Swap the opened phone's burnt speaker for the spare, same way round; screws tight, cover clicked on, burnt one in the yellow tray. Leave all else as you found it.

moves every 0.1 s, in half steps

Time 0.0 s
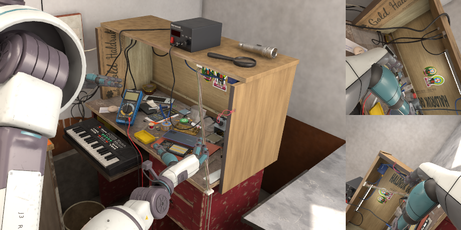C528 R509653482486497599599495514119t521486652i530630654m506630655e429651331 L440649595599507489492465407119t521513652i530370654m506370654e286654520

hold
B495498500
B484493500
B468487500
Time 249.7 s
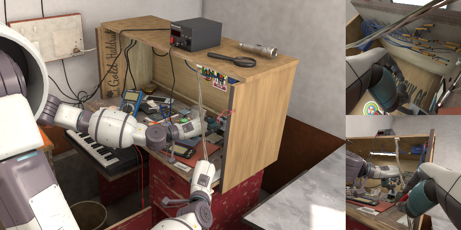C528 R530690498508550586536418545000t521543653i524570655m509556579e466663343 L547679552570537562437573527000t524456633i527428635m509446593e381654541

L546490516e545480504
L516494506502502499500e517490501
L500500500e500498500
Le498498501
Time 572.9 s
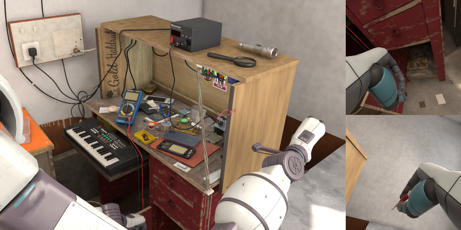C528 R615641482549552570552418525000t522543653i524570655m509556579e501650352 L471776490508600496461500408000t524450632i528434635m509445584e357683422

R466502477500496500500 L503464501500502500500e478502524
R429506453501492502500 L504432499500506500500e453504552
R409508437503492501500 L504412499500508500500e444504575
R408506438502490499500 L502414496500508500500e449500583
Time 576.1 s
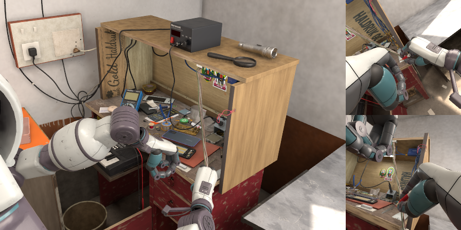C528 R531690490507550586536418544000t521543653i524570655m509556579e472669332 L496679472505600493424500435000t524450632i528434635m509445584e371674475

hold
hold
hold
hold
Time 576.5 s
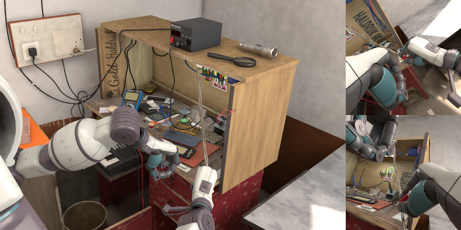C528 R531690490507550586536418544000t521543653i524570655m509556579e472669332 L496679472505600493424500435000t524450632i528434635m509445584e370673475

Rt502509497
L502500499
R499500498
hold
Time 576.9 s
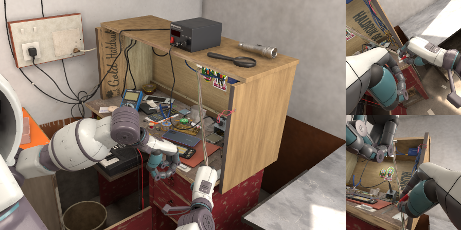C528 R531690490507550586536418544000t521543653i524570655m509556579e472669332 L497679472505600493424500436000t524450632i528434635m509445584e370674475

hold
hold
L501502497494510499500
L500502493488520496500
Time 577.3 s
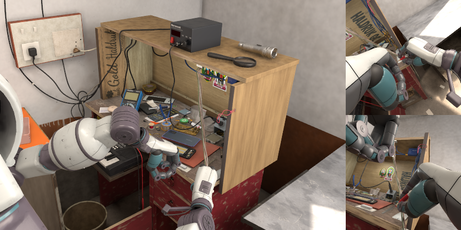C528 R531690490507550586536418544000t521543653i524570655m509556579e472669331 L497679472506599491421499439000t524450632i528434635m509445584e370673475

L500504493487526494500
L500504493486526493500
L500504493484526494500
L502504492484528494500
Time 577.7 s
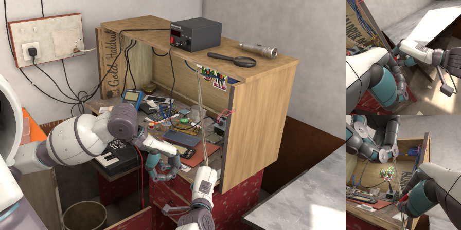C528 R531690490507550586536418544000t521543653i524570655m509556579e472669331 L497680469507598481412497453000t524450632i528434635m509445584e366673479

L505504492484528494500
L503504493484526494500
L502504492483526492500
L502504492483526492500
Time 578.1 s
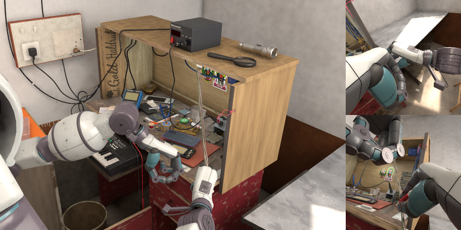C528 R531690490507550586536418544000t521543653i524570655m509556579e472669331 L497681467506595468404497473000t524450632i528434635m509445584e363671483

L502506492484526494500
L503506491484526494500
L503504491484526494500
L502504492485526495500
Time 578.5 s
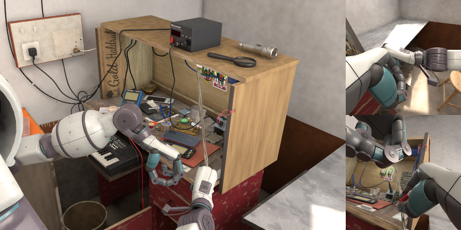C528 R531690490507550586536418544000t521543653i524570655m509556579e472669331 L498682464503591459401499489000t524450632i528434635m509445584e363669487

L501502494491516497500
hold
L500500500497502499500
hold
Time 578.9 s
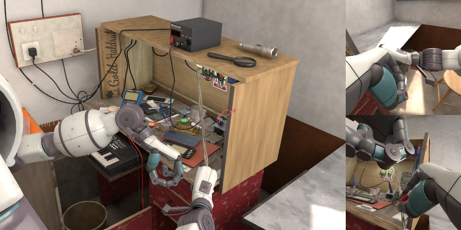C528 R531690490507550586536418544000t521543653i524570655m509556579e472669331 L498682464501589455400500497000t524450632i528434635m509445584e363669488

hold
hold
R501500497
R501498494 B501502500
R501498490 B503503500
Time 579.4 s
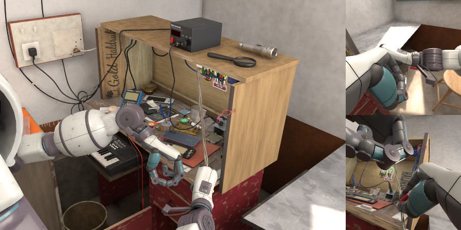C528 R531690490507550586536418544000t521543653i524570655m509556579e472669331 L498682464501589454400500497000t524450632i528434635m509445584e363669489

R501500490 Lt501498500 B504505500
R501502487 B505506500
R502502484 B505507500
R501500480 B506508500
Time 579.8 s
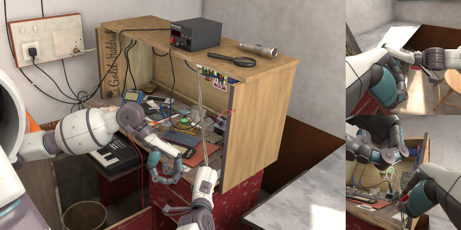C528 R531690490507550586536418544000t521543653i524570655m509556579e471668332 L498682467501589454400500497000t525450633i528434635m509445584e363669491

R499498477 B507509500
R501498476 B508510500
R501502473 B508511500
R503502472 B509512500
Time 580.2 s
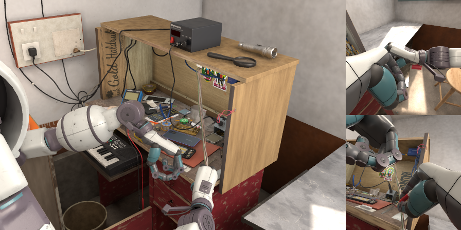C528 R531690490507550586536418544000t521543653i524570655m509556579e471668332 L498682472501589454400500497000t525450633i528434635m509445584e363669496

R501500468 B510512500
R501500468 B510513500
R502502466 B510513500
R503500467 B511514500
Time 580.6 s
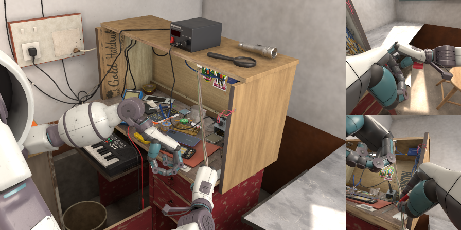C528 R531690490508550586536418544000t521543653i524570655m509556579e469666333 L497682478501589454400500497000t525450633i528434635m509445584e363669503

R502500466 B511514500
R502502466 B511514500
R502500466 B511514500
R503498465 B511513500
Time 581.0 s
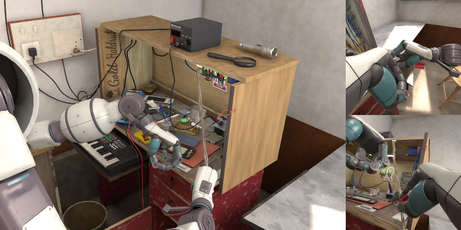C528 R531690490508550586536418544000t521543653i524570655m509556579e468665334 L497682486501589454400500497000t525450633i528434635m509445584e362669510

R502502466 B510513500
R501500468 B510513500
R501500468 B510513500
R502500470 B509512500
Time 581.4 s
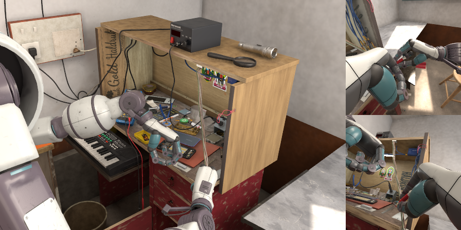C528 R531690490508550586536418544000t521543653i524570655m509556579e467663335 L497682493501589454400500497000t525450633i528434635m509445584e362669517

R501502473 B508511500
R501502476e487498484 B508510500
R502500477e489498486 B507509500
R501498480e494496487 B506508500
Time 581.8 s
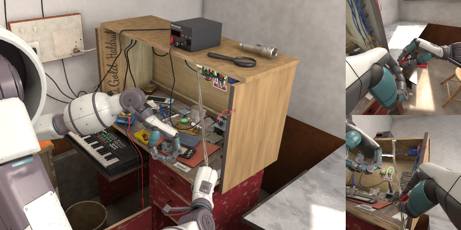C528 R531690490508550586536418544000t521543653i524570655m509556579e465662337 L497682498501589454400500497000t525450633i528434635m509445584e362668522

R501500483 B505507500
R500500486 B505506500
R501500487 B504505500
R502500492
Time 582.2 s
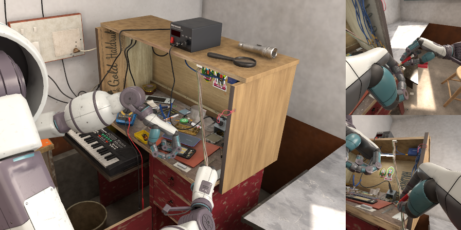C528 R531690490507550586536418544000t521543653i524570655m509556579e464661338 L496682501501589454400500497000t525450633i528434635m509445584e362668526

R501500494 B501502500
hold
hold
hold
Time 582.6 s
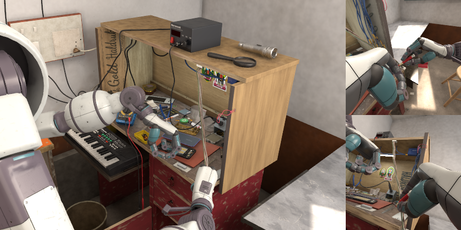C528 R531690490507550586536418544000t521543653i524570655m509556579e464661338 L496682502501589454400500497000t525450633i528434635m509445584e362668526

L512506511505486504500
L524510525510472505500
L530512531514464507500
L530512531514464507500
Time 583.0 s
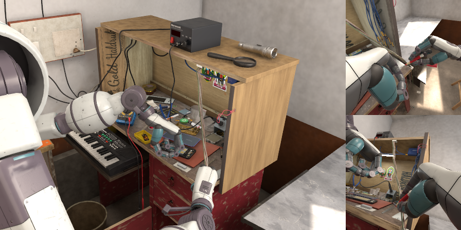C528 R531690490507550586536418544000t521543653i524570655m509556579e464661338 L500684506505591460402497481000t525450633i528434635m509445584e364669524

L530512531514464507500
L530512531516464506500
L531512530516462506500
L530514528517462508500
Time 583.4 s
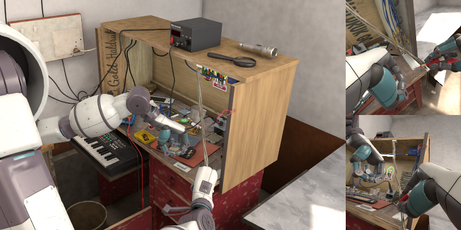C528 R531690490507550586536418544000t521543653i524570655m509556579e464661338 L506686513509595470410495457000t525450633i528434635m509445584e369671519

L530514528515464509500e538496492
L531514530515464509500e539484515
L531514533516464506500e540478524
L530518528516464506500e541476523
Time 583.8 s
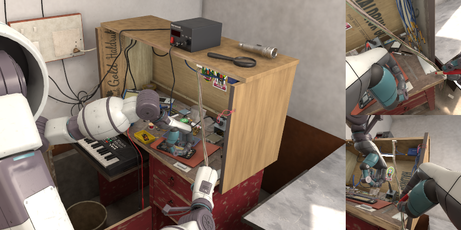C528 R531690490508550586536418544000t521543653i524570655m509556579e464661338 L513689520509598482424496435000t525450633i528434635m509445584e377668520

L530522528513472506500e539474527
L532526531509478503500e537472531
L529534534507484503500e531480518
L528538532507486503500
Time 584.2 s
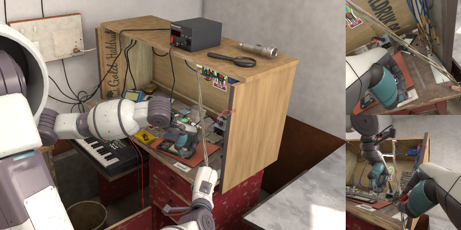C528 R531690490508550586536418544000t521543653i524570655m509556579e464661338 L518694525509599490436498423000t525450633i528434635m509445584e385664525

L527538530507486503500
L526538526506488501500
L517530515503492501500
L507522507
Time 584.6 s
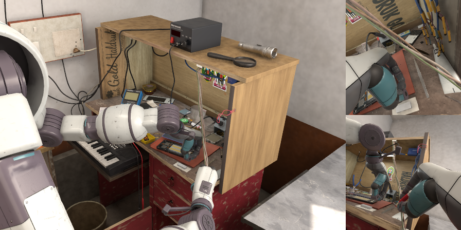C528 R531690490507550586536418544000t521543653i524570655m509556579e464661338 L524703531507600495443499418000t525450633i528434635m509445584e390663522

L501510502
hold
hold
hold
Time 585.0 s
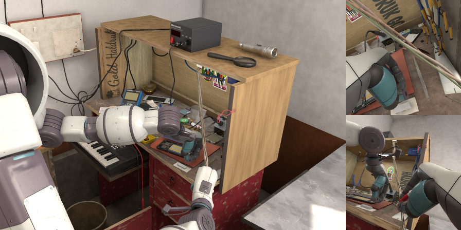C528 R531690490507550586536418544000t521543653i524570655m509556579e464661338 L524704532507600495443500418000t525450633i528434635m509445584e390663522

L500506500
L500512500
L499514498
L499512498
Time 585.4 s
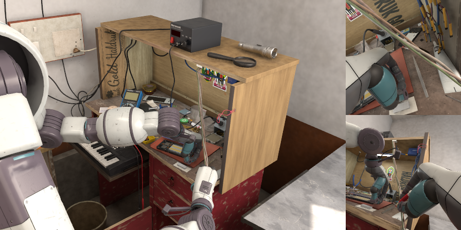C528 R531690490507550586536418544000t521543653i524570655m509556579e464661338 L524706532507600495443500418000t525450633i528434635m509445584e390663521

L500508500
L500506500
L500504500
L500504500
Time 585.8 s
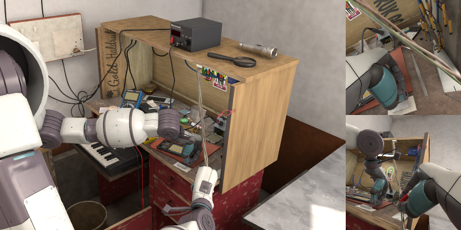C528 R531690490507550586536418544000t521543653i524570655m509556579e464661338 L524707532507600495443500418000t525450633i528434635m509445584e389664521

hold
hold
hold
Li500502500
Lt500499500i500501500
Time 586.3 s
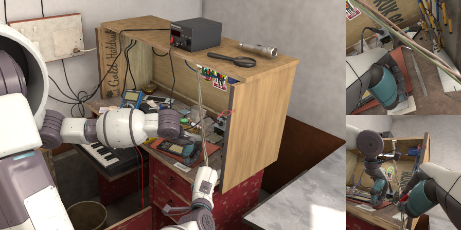C528 R531690490507550586536418544000t521543653i524570655m509556579e464661338 L524707532507600495443500418000t525450633i528434635m509445584e389664521

Rt503509498 Lm500500501
Lm500500502
hold
Lt500500499m500500502
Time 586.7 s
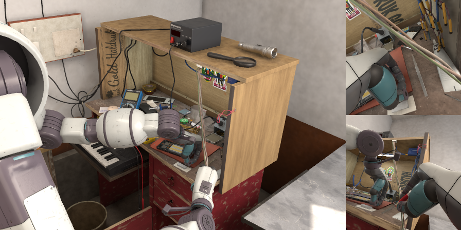C528 R531690490507550586536418544000t522543653i524570655m509556579e464661338 L524707532507600495443500418000t525450633i528434635m509445585e389664521

hold
hold
Lt500499500m500500501
hold
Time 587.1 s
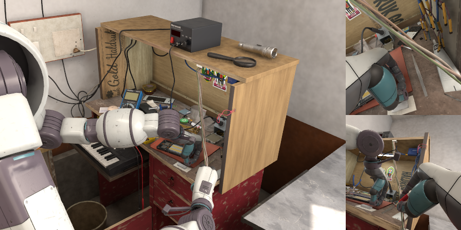C528 R531690490507550586536418544000t522543653i524570655m509556579e464661338 L524707532507600495443500418000t524450633i528434635m509445586e389664521

hold
Lt500499500m500500501
hold
Lm500500502
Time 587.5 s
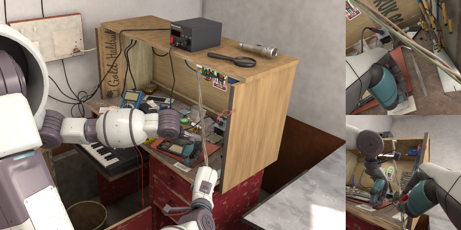C528 R531690490507550586536418544000t522543653i524570655m509556579e464661338 L524707532507600495443500418000t524451633i528434635m509445587e389664521

Li500501500
hold
Lt500499500m500500501
Rt501509497
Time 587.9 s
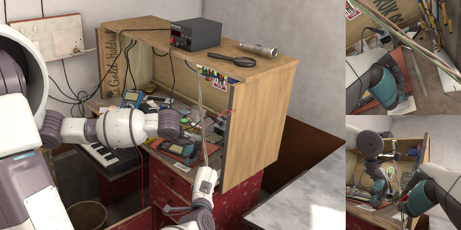C528 R531690490507550586536418544000t522543653i524570655m509556579e464661338 L524707532507600495443500418000t524451633i527433636m509445589e389664521

hold
hold
Lm500500501
hold
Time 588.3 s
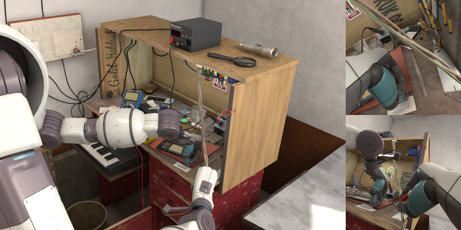C528 R531690490507550586536418544000t522543653i524570655m509556579e464661338 L524707532507600495443500418000t524451633i527433636m509446590e389664521

hold
hold
hold
hold
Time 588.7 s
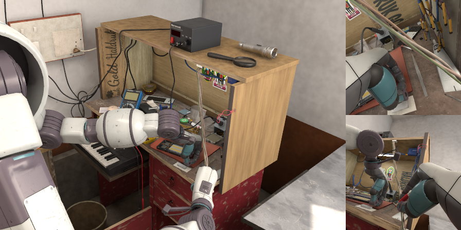C528 R531690490507550586536418544000t522543653i524570655m509556579e464661338 L524707532507600495443500418000t524451633i527433636m509446590e389664521

hold
hold
hold
hold
L500498500
